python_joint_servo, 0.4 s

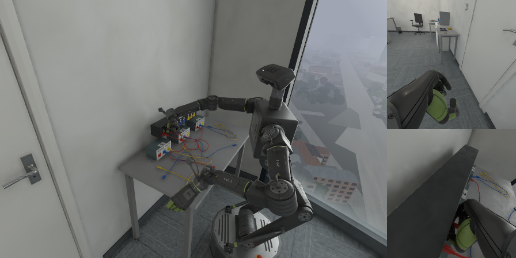R joints 87 13 -106 43 -109 90 -29, 654 -236 886, 34 3 -94, -34 -93 -16, 0, tips 15 36 106, 19 55 109, 6 45 63, -10 43 56, -22 42 51. L joints 46 84 -67 122 20 -63 144, 476 428 912, 60 -22 -77, -34 -94 0, 12, tips 17 -28 106, 18 -66 108, 7 -44 74, -10 -41 66, -21 -39 60. Torso joints 407. Base. Camera 310 1043 1609, 11 -88 -46, -99 -15 5
right.servo_j([1.519, 0.218, -1.843, 0.755, -1.910, 1.579, -0.507])
right.gripper.move(0.000)
right.move_thumb(0.015, 0.036, 0.106)
right.move_index(0.019, 0.055, 0.109)
right.move_middle(0.006, 0.045, 0.063)
right.move_ring(-0.010, 0.043, 0.056)
right.move_little(-0.022, 0.042, 0.051)
left.servo_j([0.796, 1.473, -1.167, 2.125, 0.348, -1.108, 2.512])
left.gripper.move(0.012)
left.move_thumb(0.017, -0.028, 0.106)
left.move_index(0.018, -0.066, 0.108)
left.move_middle(0.007, -0.044, 0.074)
left.move_ring(-0.010, -0.041, 0.066)
left.move_little(-0.021, -0.039, 0.060)
torso.move(0.407)
base.move(0.000, 0.000, 0.000)

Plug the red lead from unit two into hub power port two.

right.servo_j([1.518, 0.216, -1.843, 0.739, -1.916, 1.573, -0.512])
right.move_thumb(0.019, 0.055, 0.094)
right.move_index(0.023, 0.037, 0.095)
right.move_little(-0.021, 0.042, 0.050)
left.servo_j([0.798, 1.470, -1.166, 2.124, 0.349, -1.110, 2.510])
left.move_ring(-0.010, -0.040, 0.065)
base.move(0.000, 0.000, -0.001)
